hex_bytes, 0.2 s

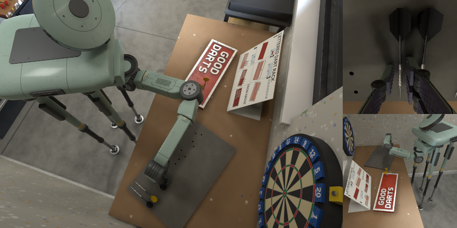R -103 1064 97, -7 100 5, -63 0 -78, 18. Base. Camera 1096, -3 93 37, 100 3 0

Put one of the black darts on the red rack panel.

800800800800800800FFF800800800
